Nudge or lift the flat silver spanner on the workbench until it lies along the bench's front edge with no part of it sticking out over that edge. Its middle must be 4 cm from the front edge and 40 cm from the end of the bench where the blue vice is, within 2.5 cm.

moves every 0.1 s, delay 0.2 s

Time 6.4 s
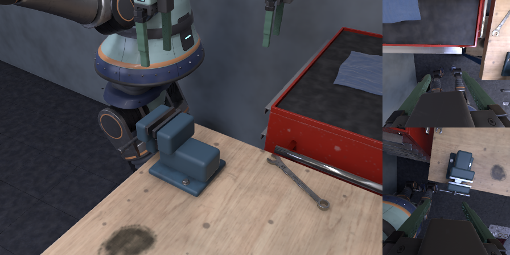C537 R481595429500600500454501411080e412551420 L555607480500600500453500412080e568561549

hold
R500500499
R502500496501501498500
R504501492502504495500
R506501486503506493500
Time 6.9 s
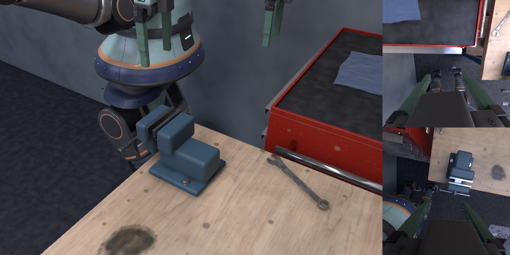C537 R481595428501600501453501411080e412552420 L555607480500600500453500412080e568561549

R509502481504507491500
R513505478504508490500
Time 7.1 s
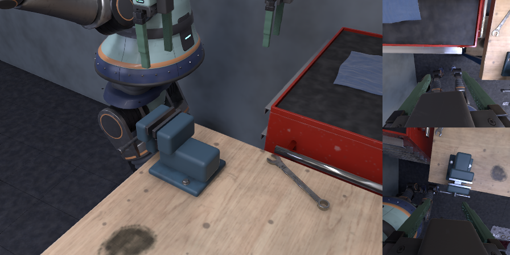C537 R482595426505600503450505413080e411556418 L555607480500600500453500412080e568561549

R516508476505508490500
R520510475506508489500e507536485
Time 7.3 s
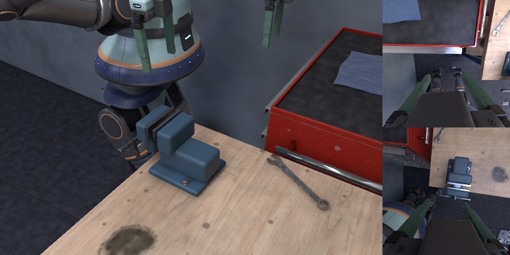C537 R485596421513599506446512417080e410563416 L555607480500600500453500412080e568561549

R525511476506508490500e514539482
R530513478506507492500e521537481
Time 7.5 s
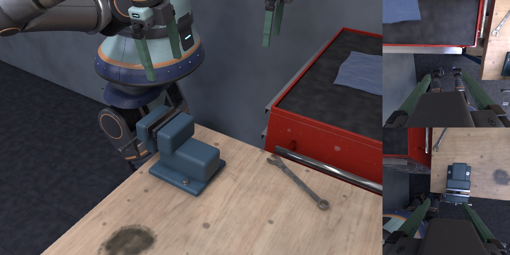C537 R490599415523597510441522422080e411571413 L555607480500600500453500412080e568561549

R534514482505505493500e527533483
R537513486503503495500e531527485 Le500501500
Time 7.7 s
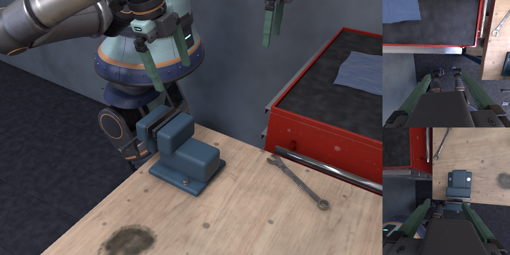C537 R495601411528595513439528425080e416579408 L555607480500600500453500412080e568561549

R538511490501502496500e533520487
R540508493e535515488
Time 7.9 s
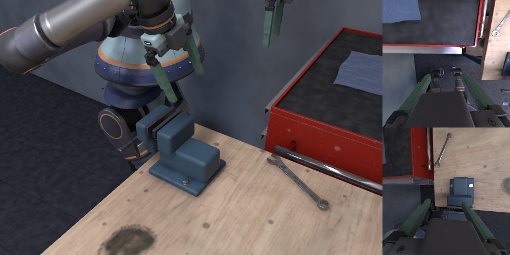C537 R502604408533593515438533429080e422585405 L555607480500600500453500412080e568561549

R535507497499500499500e532508491
R529504499498500499500e527502494
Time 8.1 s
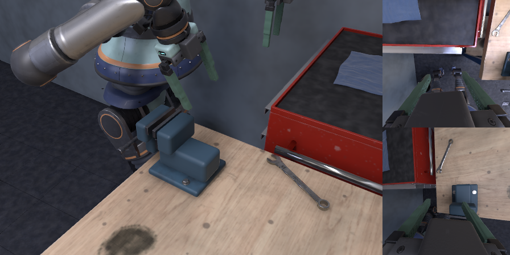C537 R511606406535592516439535429080e431589402 L555607480500600500453500412080e568561549

R522501500497500499500e522500496
R516500501e514501498
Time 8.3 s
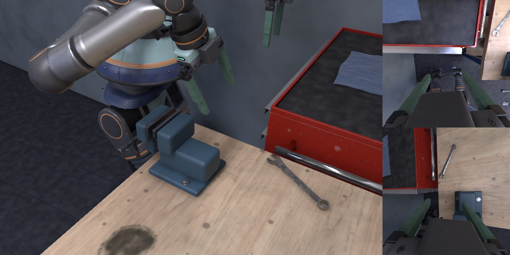C537 R518608405535593515439534429080e437589401 L555607480500600500453500412080e568561549

R509501501e508500499
hold
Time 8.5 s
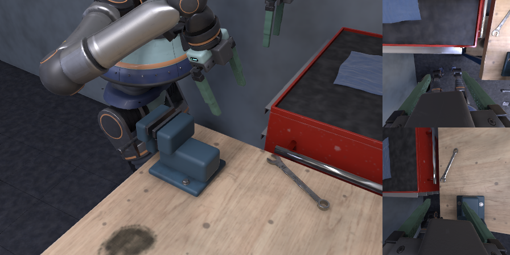C537 R523608406535593513439533428080e441590401 L555607480500600500453500412080e568561549

hold
hold
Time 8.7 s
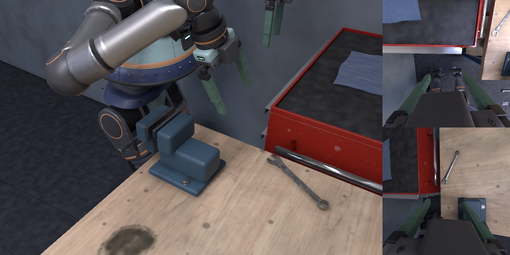C537 R524608406535593513439533428080e441589400 L555607480500600500453500412080e568561549

hold
R508504496499502502460
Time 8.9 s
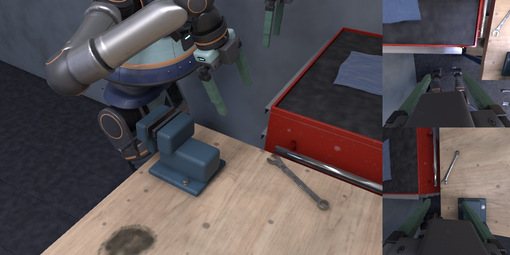C537 R524608406535593513439533428080e441589400 L555607480500600500453500412080e568561549

R517508493497504503500
R527515490496505504500
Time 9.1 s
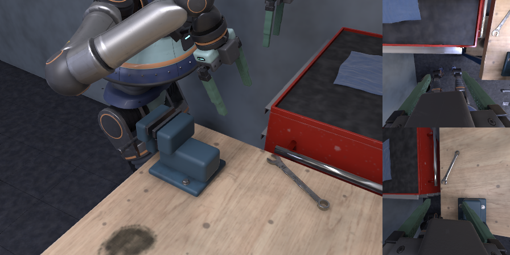C537 R526609405535593512438532429075e443590400 L555607480500600500453500412080e568561549

R532520488496507506500
R535525487496509507500
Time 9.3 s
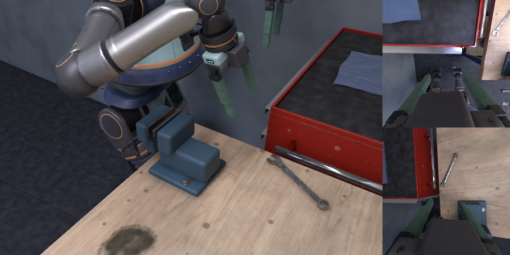C537 R531612403532594508434528430057e449591400 L555607480500600500453500412080e568561549

R537529486495510506500
R536533486494510506500
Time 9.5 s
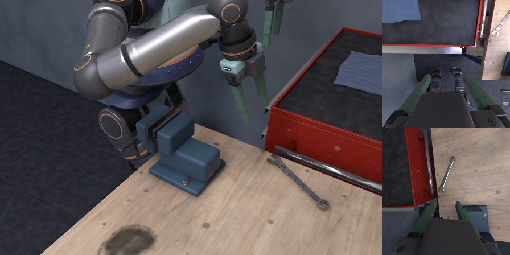C537 R539617400527596503428522434040e459592401 L555607480500600500453500412080e568561549

R534535487494510507500
R531537488494510507500
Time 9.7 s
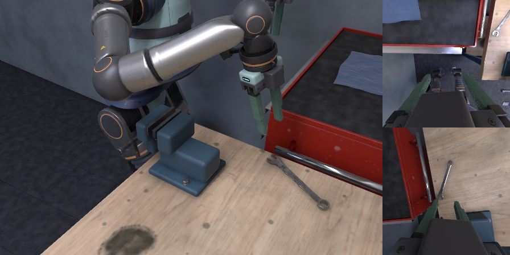C537 R547624398522598497423516439040e467594402 L555607480500600500453500412080e568561549

R527539489494509506500
R519536492495508505500
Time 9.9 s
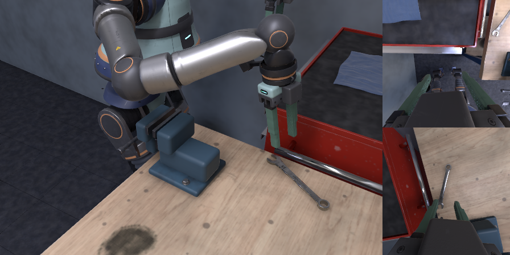C537 R554632395516598492418508444040e476595405 L555607480500600500453500412080e568561549

R511529495496506504500
R506520497498503502500
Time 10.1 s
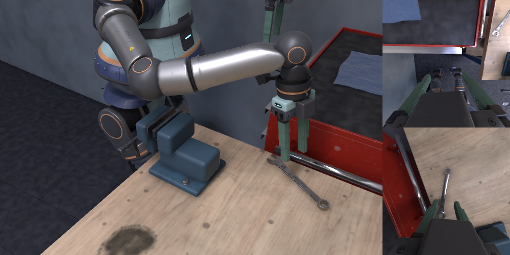C537 R558641394511599487414502449040e482597408 L555607480500600500453500412080e568561549

R502511499
R500505500
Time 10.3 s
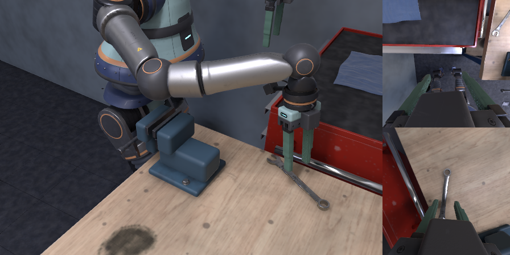C537 R560645393508599485413500451040e484598409 L555607480500600500453500412080e568561549

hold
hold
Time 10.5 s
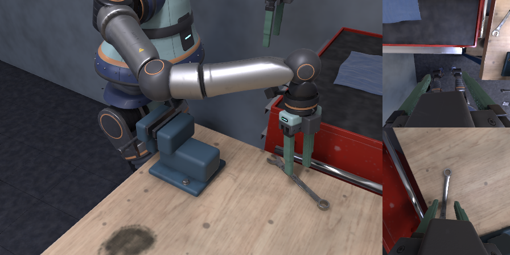C537 R560647393508599485413500451040e484599410 L555607480500600500453500412080e568561549

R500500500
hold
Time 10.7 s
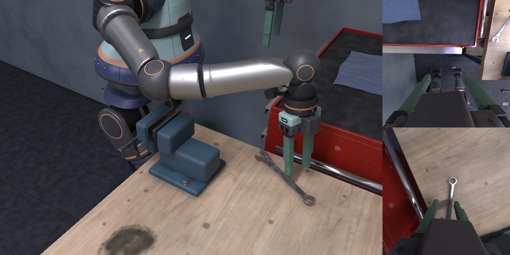C537 R560647393508598485413500451040e484599409 L555607480500600500453500412080e568561549

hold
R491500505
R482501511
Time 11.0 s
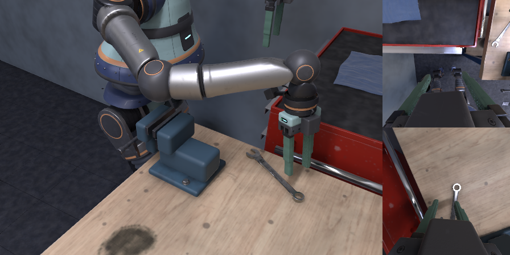C537 R560647393508598485413500451040e484599409 L555607480500600500453500412080e568561549

R477501514
R476501516500500501500
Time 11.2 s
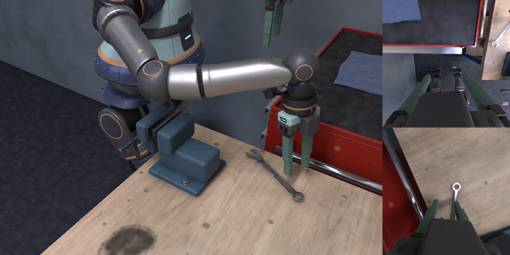C537 R557647394509598485413500451040e480600408 L555607480500600500453500412080e568561549

R482501512
R490501506
